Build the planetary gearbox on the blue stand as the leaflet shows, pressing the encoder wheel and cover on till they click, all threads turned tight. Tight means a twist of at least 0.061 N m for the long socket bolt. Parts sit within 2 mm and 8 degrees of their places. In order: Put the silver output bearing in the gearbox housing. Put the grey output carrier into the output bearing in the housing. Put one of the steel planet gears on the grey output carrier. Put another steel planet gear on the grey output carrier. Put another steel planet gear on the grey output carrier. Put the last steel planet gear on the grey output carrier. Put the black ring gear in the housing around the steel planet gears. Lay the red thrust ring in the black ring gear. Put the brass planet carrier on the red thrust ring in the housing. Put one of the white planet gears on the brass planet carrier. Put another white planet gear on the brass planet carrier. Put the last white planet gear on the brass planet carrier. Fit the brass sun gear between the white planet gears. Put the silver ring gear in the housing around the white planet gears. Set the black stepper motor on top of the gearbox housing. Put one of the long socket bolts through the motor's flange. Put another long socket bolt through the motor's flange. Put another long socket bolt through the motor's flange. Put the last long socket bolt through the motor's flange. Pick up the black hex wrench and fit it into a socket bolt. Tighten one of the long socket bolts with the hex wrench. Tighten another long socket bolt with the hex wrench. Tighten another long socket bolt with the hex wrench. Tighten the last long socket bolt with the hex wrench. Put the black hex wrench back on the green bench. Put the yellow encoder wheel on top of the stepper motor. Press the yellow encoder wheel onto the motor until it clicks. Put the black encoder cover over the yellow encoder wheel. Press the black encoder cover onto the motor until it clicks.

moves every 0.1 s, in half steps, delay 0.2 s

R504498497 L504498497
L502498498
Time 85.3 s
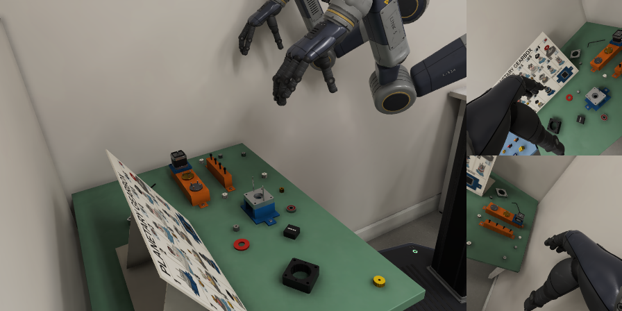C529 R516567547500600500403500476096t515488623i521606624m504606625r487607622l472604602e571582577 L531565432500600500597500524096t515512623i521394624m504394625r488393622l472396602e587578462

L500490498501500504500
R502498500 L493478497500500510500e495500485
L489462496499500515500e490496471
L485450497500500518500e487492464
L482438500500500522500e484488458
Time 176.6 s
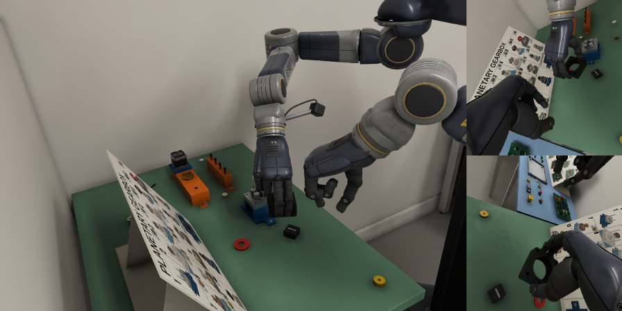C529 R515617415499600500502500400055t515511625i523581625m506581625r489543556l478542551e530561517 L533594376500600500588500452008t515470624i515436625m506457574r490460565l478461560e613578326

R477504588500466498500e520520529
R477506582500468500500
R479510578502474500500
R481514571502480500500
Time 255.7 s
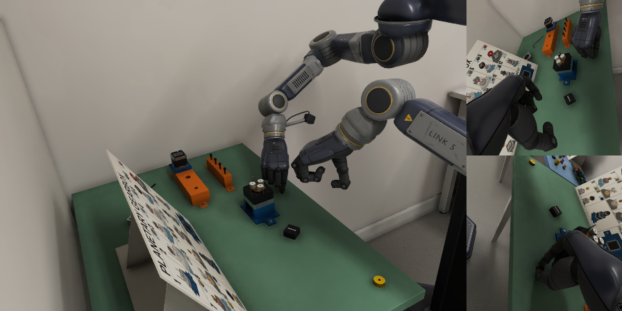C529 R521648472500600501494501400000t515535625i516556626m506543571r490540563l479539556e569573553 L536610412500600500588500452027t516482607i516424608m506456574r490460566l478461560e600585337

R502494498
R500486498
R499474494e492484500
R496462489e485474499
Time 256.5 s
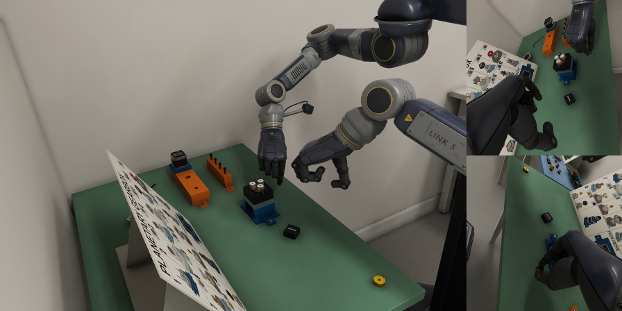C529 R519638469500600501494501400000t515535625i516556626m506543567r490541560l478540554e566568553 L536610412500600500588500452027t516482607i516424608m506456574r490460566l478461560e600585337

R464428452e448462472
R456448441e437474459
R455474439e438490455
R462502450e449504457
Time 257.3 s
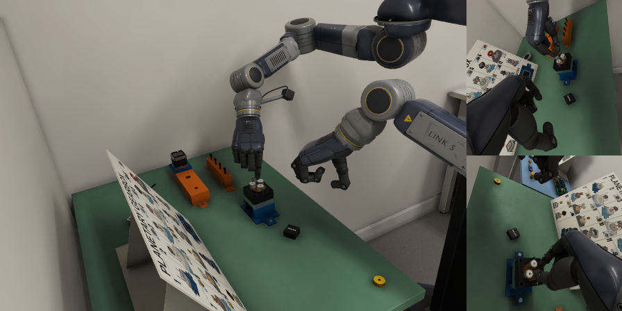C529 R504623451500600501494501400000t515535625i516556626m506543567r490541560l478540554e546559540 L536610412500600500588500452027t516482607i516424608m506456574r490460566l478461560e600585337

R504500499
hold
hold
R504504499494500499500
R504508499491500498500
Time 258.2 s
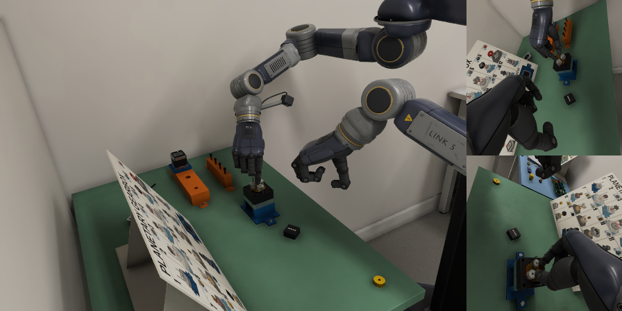C529 R504626451501600496494496400000t515535625i516556626m506543567r490541560l478540554e547564540 L536610412500600500588500452027t516482607i516424608m506456574r490460566l478461560e600584337

R504500499
R502500502
R502500500
R502500498
R502500498
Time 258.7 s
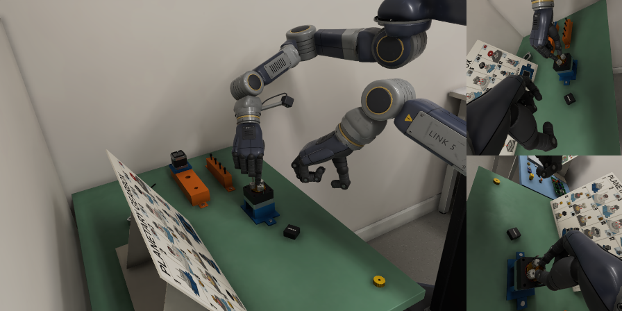C529 R504626451501600496494496400000t515535625i516556626m506543567r490541560l478540554e547564541 L536610412500600500588500452027t516482607i516424608m506456574r490460566l478461560e600585337

R502502500
hold
hold
hold
Rt500505499i501494498
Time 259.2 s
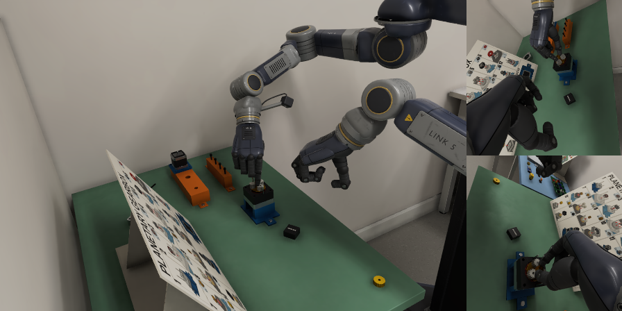C529 R504627451501600496494496400000t515535625i516556627m506543567r490541560l478540554e547564540 L536610412500600500588500452027t516482607i516424608m506456574r490460566l478461560e600584337

Rt500502499i500498499
Rt500499500i500501500
Rt500498500i500502500
Rt500496500i500503500
Rt500495500i499504500
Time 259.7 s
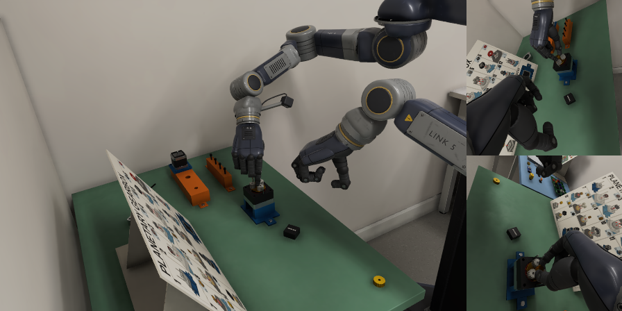C529 R504627451501600496494496400001t515535625i516557626m506543567r490541560l478540554e547564540 L536610412500600500588500452027t516482607i516424608m506456574r490460566l478461560e600585337

Rt500493500i499508499m500500502r500500502l500500502
Rt500493500m500499503r500499503l501498503
Rm500499504r500498503
Ri500499500r500499503l501499503
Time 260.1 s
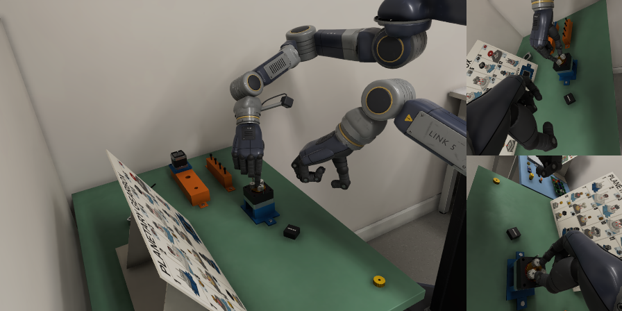C529 R504627451501600496494496400006t515531624i515561626m507543568r490541561l478540554e547564540 L536610412500600500588500452027t516482607i516424608m506456574r490460566l478461560e600585337

Rt500503500m500500502
Rt500504500m500501502
Rt500504500r500501501l500500501
Ri500499500
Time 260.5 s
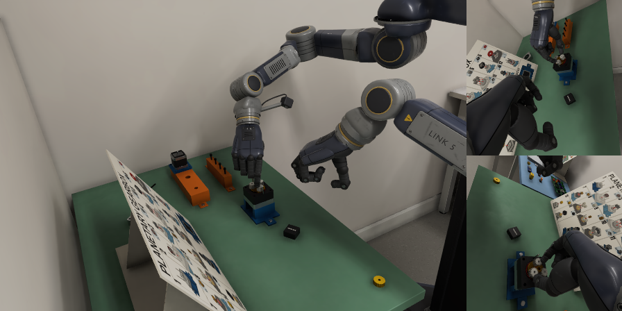C529 R504627451501600496494496400011t515527624i515564626m507542572r490540565l479539558e547565540 L536610412500600500588500452027t516482607i516424608m506456574r490460566l478461560e600585337

R504496499m500501501r500500501
R504490499
R502484500
R502482500
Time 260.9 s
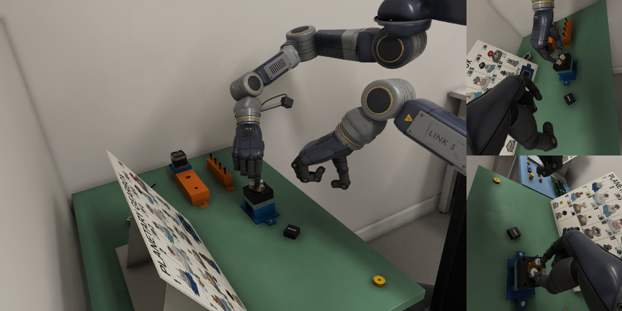C529 R504627451501600496494496400008t515530624i515564626m507543573r490540566l479539559e547565540 L536610412500600500588500452027t516482607i516424608m506456574r490460566l478461560e600584337

R504482499e498488498
R504488499e498490498
Re498496498
hold
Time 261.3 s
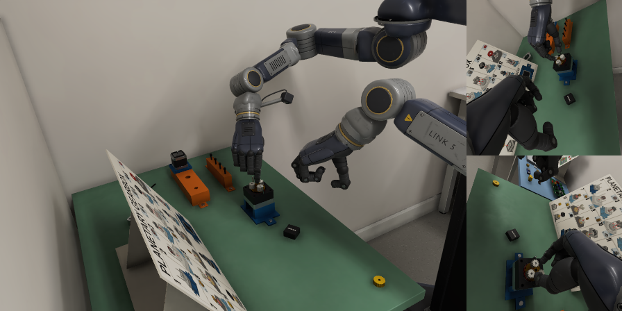C529 R504623451501600496494496400008t515530624i515563626m507544574r490540566l479539559e547563541 L536610412500600500588500452027t516482607i516424608m506456574r490460566l478461560e600584337

hold
R502488500
R502478500
R496474503500502500500
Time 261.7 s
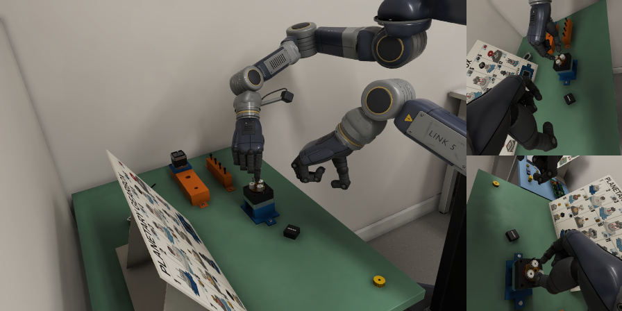C529 R504623451501600496494496400008t515530624i515563626m507544574r490540566l479539559e547562541 L536610412500600500588500452027t516482607i516424608m506456574r490460566l478461560e600584337

R486476511500506500500
R464486523500512500500e498490498
R446498537502518500500e498492498
R432506546502524500500e500502500
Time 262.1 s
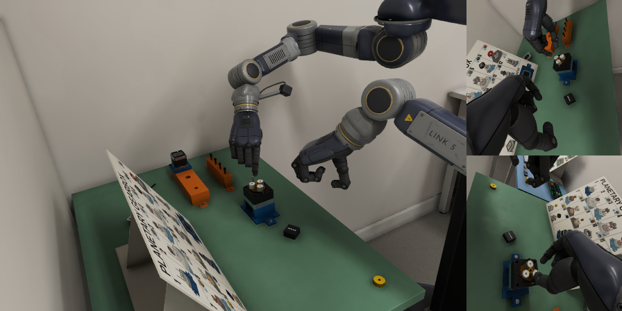C529 R502618452501600496492496400008t515530624i515563626m507544574r490540566l479539559e548560541 L536610412500600500588500452027t516482607i516424608m506456574r490460566l478461560e600584337

R423506552502528500500e495506495
R419506555502528502500e493502493
R419508555502528502500e487504488 Le500494498
R419508555502530502500e485508485
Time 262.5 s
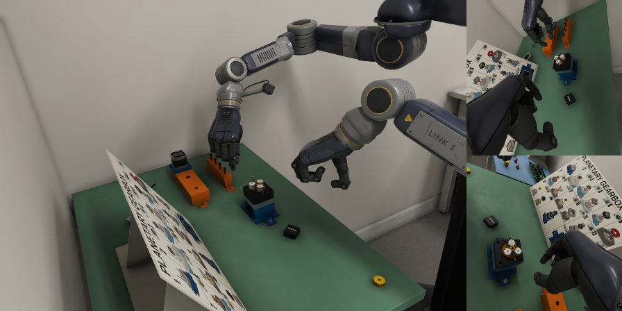C529 R488619462501600497475497403008t515530624i515563626m507544574r490540566l479539559e548560541 L536610412500600500588500452027t516482607i516424608m506456574r490460566l478461560e599585337

R417506555502530502500e482506481
R419508557502528502500e479504478
R421506554502528500500e469506469
R424504550502526502500e473506469
